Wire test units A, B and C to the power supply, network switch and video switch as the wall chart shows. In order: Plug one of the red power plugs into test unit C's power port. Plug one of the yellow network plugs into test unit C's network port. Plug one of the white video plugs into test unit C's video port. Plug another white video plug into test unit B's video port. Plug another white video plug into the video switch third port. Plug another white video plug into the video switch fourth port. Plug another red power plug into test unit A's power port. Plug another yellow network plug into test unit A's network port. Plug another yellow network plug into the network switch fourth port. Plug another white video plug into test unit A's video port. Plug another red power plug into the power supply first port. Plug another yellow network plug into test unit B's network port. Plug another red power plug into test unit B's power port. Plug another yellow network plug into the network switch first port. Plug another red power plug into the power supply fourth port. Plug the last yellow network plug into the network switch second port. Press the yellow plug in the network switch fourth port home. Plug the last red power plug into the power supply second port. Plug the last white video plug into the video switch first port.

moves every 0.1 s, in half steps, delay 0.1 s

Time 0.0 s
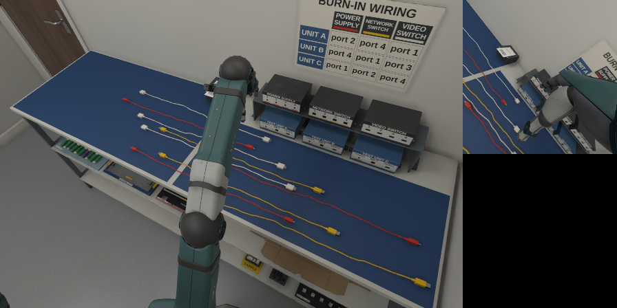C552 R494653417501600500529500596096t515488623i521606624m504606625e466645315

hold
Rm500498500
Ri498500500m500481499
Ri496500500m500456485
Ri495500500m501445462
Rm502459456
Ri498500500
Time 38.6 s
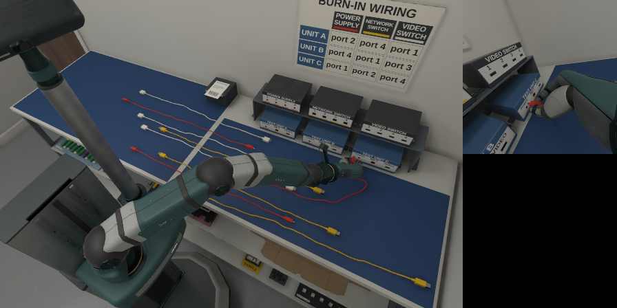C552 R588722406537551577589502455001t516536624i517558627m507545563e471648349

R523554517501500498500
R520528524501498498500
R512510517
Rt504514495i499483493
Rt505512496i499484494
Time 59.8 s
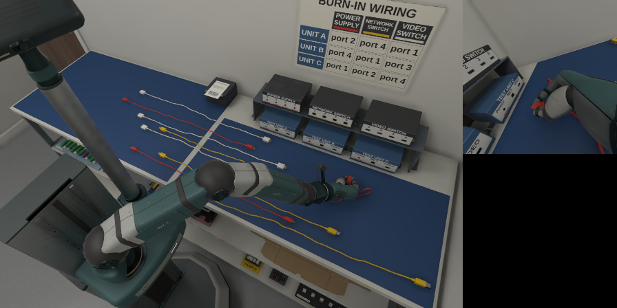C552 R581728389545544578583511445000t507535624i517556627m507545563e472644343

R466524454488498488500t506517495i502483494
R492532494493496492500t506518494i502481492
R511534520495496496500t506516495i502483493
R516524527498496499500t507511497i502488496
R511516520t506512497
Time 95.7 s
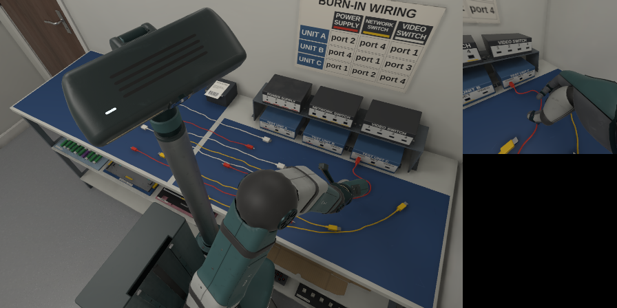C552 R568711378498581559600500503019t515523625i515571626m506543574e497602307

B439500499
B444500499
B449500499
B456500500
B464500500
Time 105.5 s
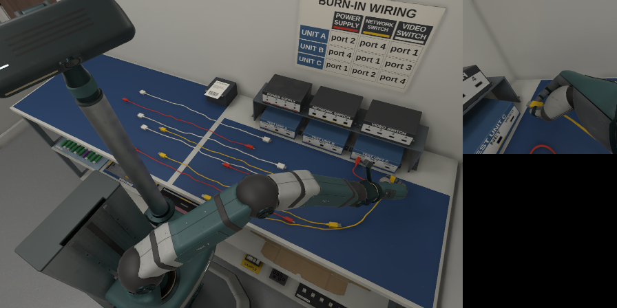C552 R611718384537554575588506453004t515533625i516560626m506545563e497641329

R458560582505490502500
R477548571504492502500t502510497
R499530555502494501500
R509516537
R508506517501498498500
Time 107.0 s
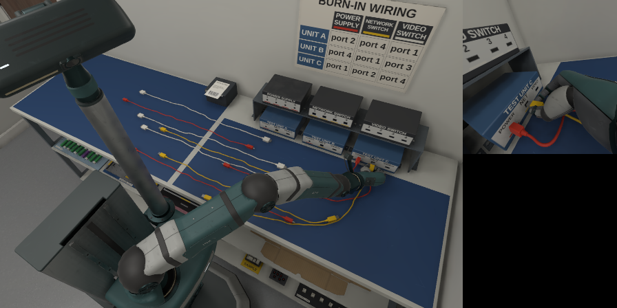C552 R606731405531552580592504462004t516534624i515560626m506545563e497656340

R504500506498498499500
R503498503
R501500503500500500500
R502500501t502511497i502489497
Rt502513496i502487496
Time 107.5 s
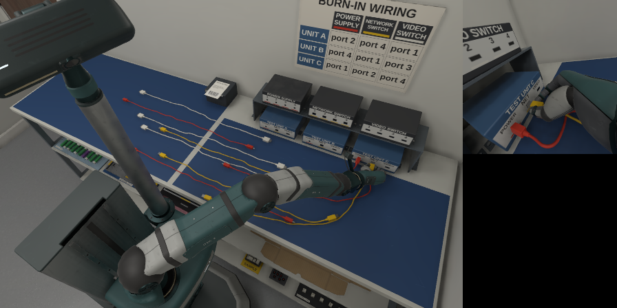C552 R606731406531552579593503462004t515534624i516560626m506545563e498657340

Rt502515495i502486495
R501500503t503520493i503481493
R500500504t504529488i505472488
R501500507i505472487
R500500509
R499500513500498500500
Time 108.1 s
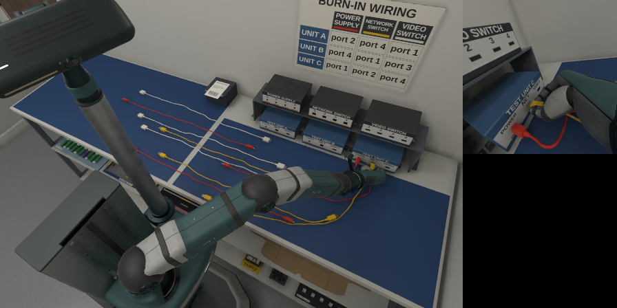C552 R606731406530552580593503462002t515535624i516559626m506545563e498657340

R500502515
R500502515
hold
hold
R498500505t505524490i504473488
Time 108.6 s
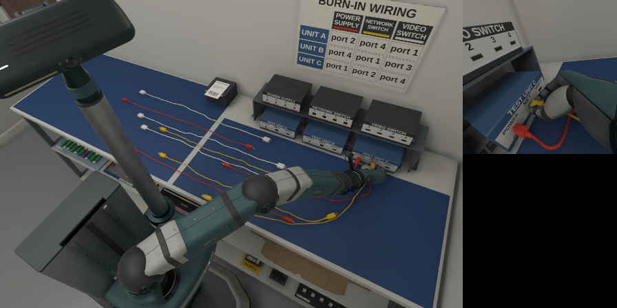C552 R607731407530552580593504463002t515536624i517560626m506545563e498658341

R497500501500500500500t502511497i501487496
R497500501t500499500i500501500
Rt500498500i501503500
R498502499504504506500t500496500i501504500
R499502493509508513500t500494500i500504499m500500502
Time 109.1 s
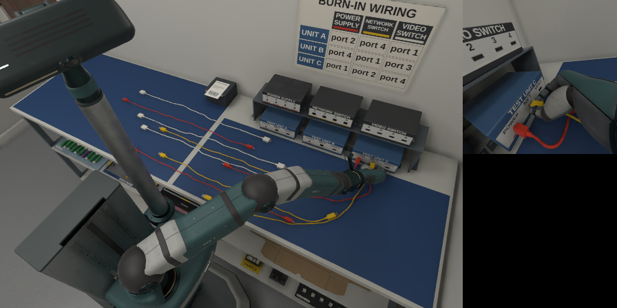C552 R606731407530552580593503463005t515534624i516563626m506545563e497657341

R495502482511512518500t500496500i499503499m500499507
R491504476512514521500i499501499m500500505
R492504474510512516500i499499500m500500503
R491504476507508510500m500498504
R494502484504504506500m500498504
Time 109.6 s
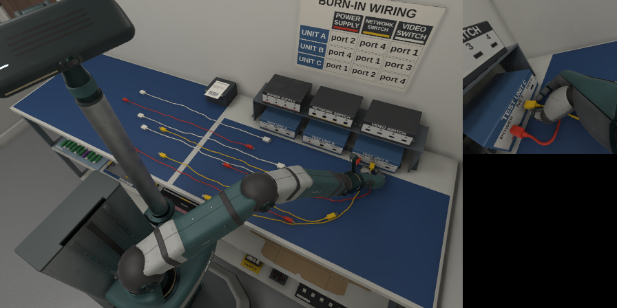C552 R605732402531549582587521455011t515529624i516566625m506544568e497653339

R498498495501502503500m500499504
R500500500
R499500502m500501502
R499500502t500504500i500494500m500501502
R498502504
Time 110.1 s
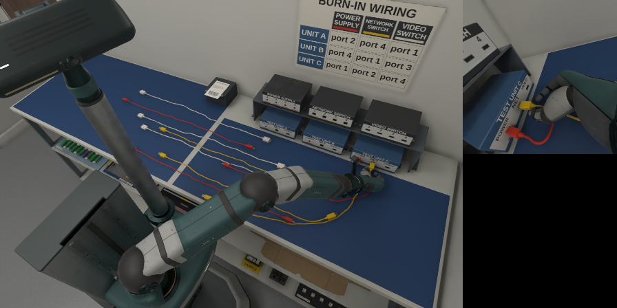C552 R604732401531548582585524453010t515529624i515565626m506543573e497652338

R499504506t500504500i500494500
R498502504500500500500t500504500i501494500
Rt500504500i501494500
R497496501t500504500i501493499
R495496502t500501500i500497499
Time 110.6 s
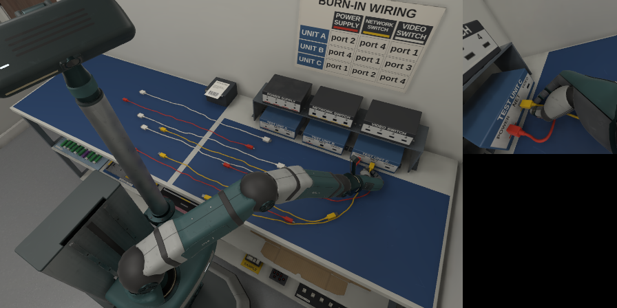C552 R604733401531548582585524454001t515534624i516557626m506543574e497652339

R497498507500498500500t501506498i501492497m500500499
R500498511t501509497i502489496m500500497
R500498513t501509497
R501498516t501509497i502489496m500500497
R502498521500498500500t501510497i502488496m500500497
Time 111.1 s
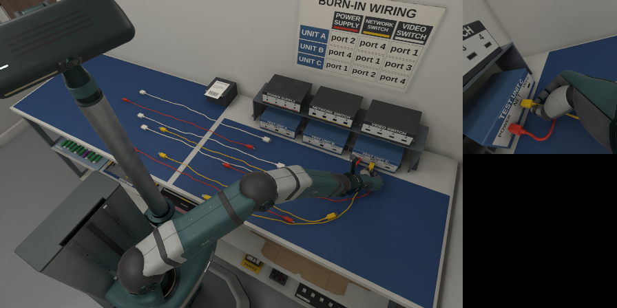C552 R604732402530548582585525454000t515537624i516554625m506543572e497652339

R503498523t501511497i502487496m500500497
R503496523501498498500t501512496i502486495m500500497
R502498525t502513495i503485494m500500497
R504496520t502515495i503483493
R507496519
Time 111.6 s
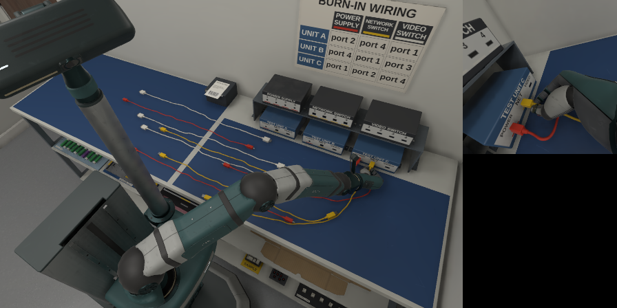C552 R604733403530548582585525454000t515538624i516553626m506543567e497654339

R504496520t502516494i503481492m500501498
R500496520
Rt502518493i503479491m500501498
hold
hold
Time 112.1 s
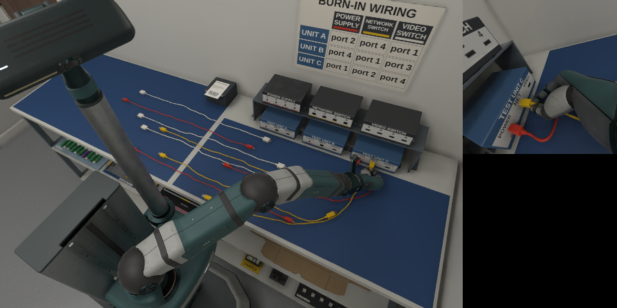C552 R604733403530549582585525454000t515538624i519553626m506545564e497654339

hold
R500498511501500498500m500500499
R497500501502502501500t502512496i501487494m500500501
R496500498t501501499i499500498m500500506
R496498498t500493501i498510500m500501507
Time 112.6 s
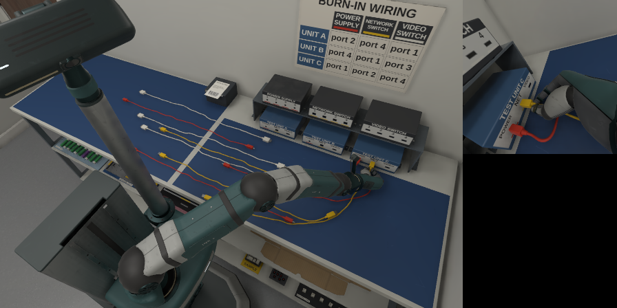C552 R604733403530548582585526454000t515539624i516553625m506545564e497653339

R497496497t500491501i499511500m500499508
R497490492t500491501i499511500
R493476486500502500500t500496500i499504500m500499503
R488460479
R479448469500502500500i500499500
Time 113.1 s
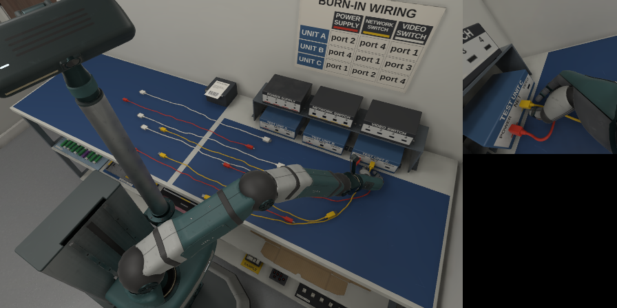C552 R603730401531548582584526453010t515530624i515565625m506544574e496650338

R473448459500504500500i500499500
R474454462
R480466471500502500500
R489482486
R496494498499500502500
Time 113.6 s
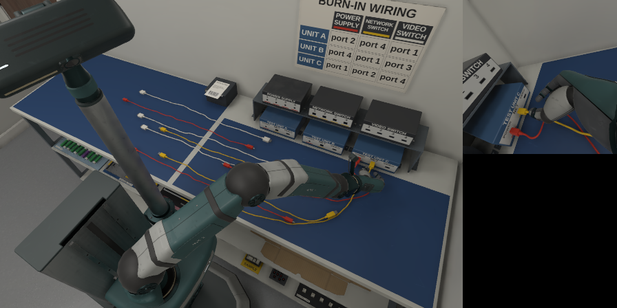C552 R597718391534548581583525450009t515530624i515564625m506544574e491634333

hold
hold
R472498509482486496500t500494500i500506500
R441496519464470492500t500492500i500508500
R417494528450456488500
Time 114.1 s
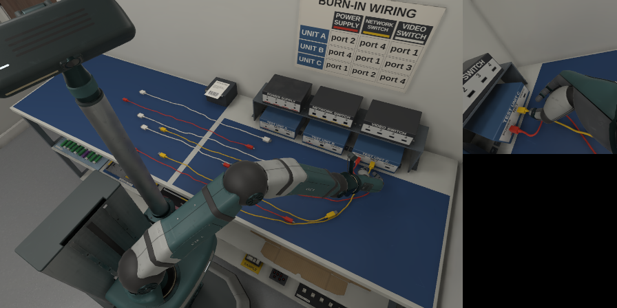C552 R593717392529555579587520455013t515527624i515566625m506544574e488629333

R403492535442446487500
R397494539440440486500
R394494540441438484500
R395496542444436483500
R394496544446434484500
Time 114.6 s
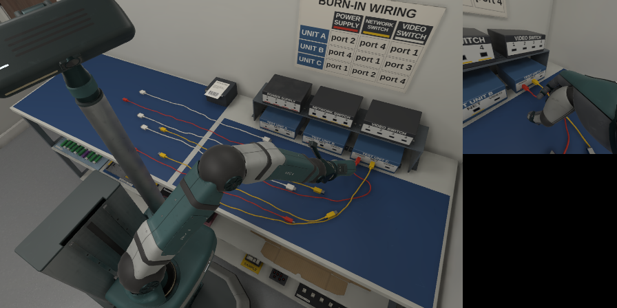C552 R568717399507585552600494496021t515522624i515572625m506544574e478619335

R394498544448432483500
R395498542451430482500
R395500542454430481500
R397502539457430483500
R415512532466442487500
